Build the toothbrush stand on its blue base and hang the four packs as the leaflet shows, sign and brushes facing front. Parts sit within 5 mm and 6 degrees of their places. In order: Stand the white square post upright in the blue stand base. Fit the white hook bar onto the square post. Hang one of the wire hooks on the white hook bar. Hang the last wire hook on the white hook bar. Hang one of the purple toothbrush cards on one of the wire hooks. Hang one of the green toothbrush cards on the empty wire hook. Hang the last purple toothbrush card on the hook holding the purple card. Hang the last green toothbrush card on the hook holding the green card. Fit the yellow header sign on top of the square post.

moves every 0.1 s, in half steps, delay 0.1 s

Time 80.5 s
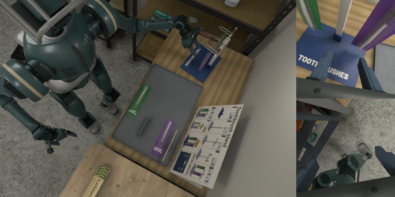C569 R402812295533594499412530463110e332733343 L588751415560575472462496407050e494747452

L442490396498460518500
L445492394498460518500
L449494393496460518500
L451496391496456518500
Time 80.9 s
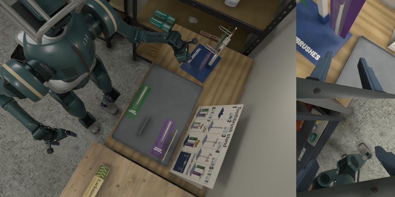C569 R402812295533594499412530463110e332733343 L576749393557582489492492401050e500750435

L458496402496460516500
L469498426497470512500
L477502443497476512500e501498426
L482502449497480510500e478504403
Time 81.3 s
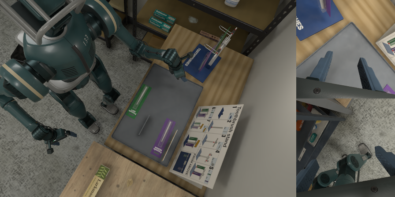C569 R402812295533594499412530463110e332733343 L568748374550587501520490402050e503750414

L478504437495476509500e445502356
L468508413494466515500e434484337
L461510392494456517500e446460348
L462512384494454519500e465446379
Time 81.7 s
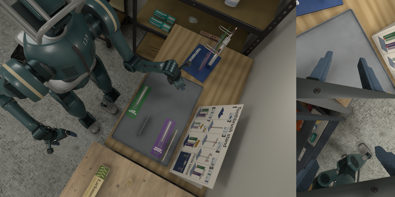C569 R402812295533594499412530463110e332733343 L562749359540592507541489410050e492746383

L464516383494454519500e480442405
L468522383494454519500
L470530381492454517500e505438440
L474538386490458517500e523442461
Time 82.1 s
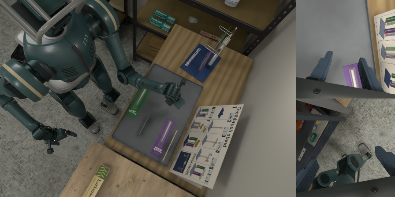C569 R402812295533594499412530463110e332733343 L555753333523596514571493430050e490733366

L478548399490460517500e532444472
L484556419490466515500e532452482
L491556446493474511500e525466491
L495548473493484507500e514484498
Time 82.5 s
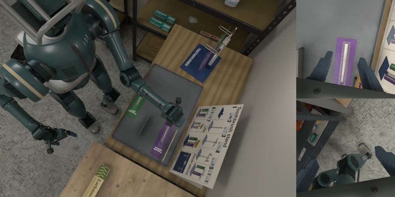C569 R402812295533594499412530463110e332733343 L550763314509599513588499452050e496722361

L499536492e506500501
L502518498498498502500
L502506500
hold
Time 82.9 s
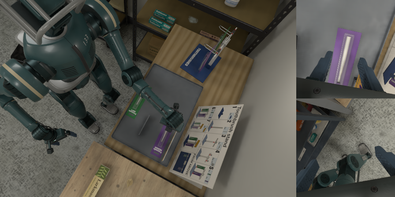C569 R402812295533594499412530463110e332733343 L550769311505599512590500457050e497721361

hold
hold
L500496502
L500494502
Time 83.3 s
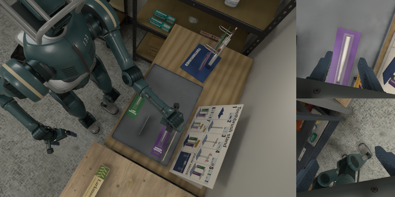C569 R402812295533594499412530463110e332733343 L550769312505599511590500457050e497721361

L500498502
L500506500
hold
hold
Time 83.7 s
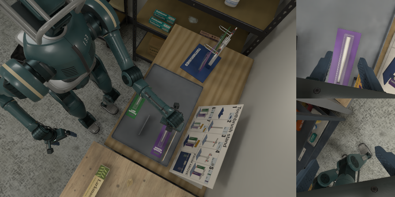C569 R402812295533594499412530463110e332733343 L550770312505599511590500456050e497722361

hold
L500512500498500500497
L500528500
L500546498500498500497
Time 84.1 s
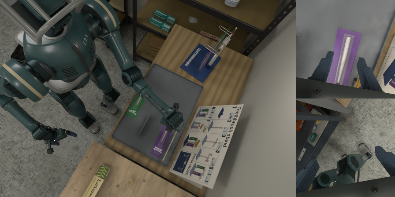C569 R402812295533594499412530463110e332733343 L550772312505599511590500456047e497723362

L502554498
L502542498500500500497
L500524500
L500510500500500500497
